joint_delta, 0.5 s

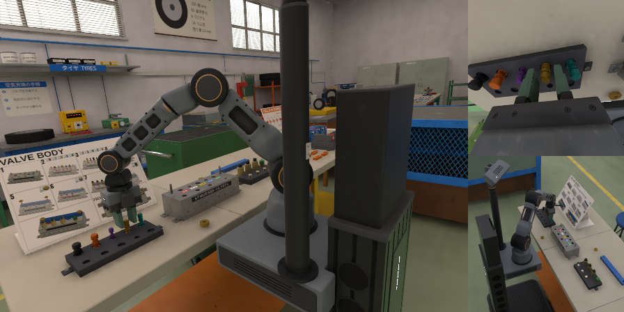R joints -42 33 95 0 52 41, 425 330 907, 1 0 -100, 2 -100 0, 29. Torso joints 465. Base. Camera -321 617 1262, 67 -70 -24, -73 -68 -7

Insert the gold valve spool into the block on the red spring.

R500500501500499500473
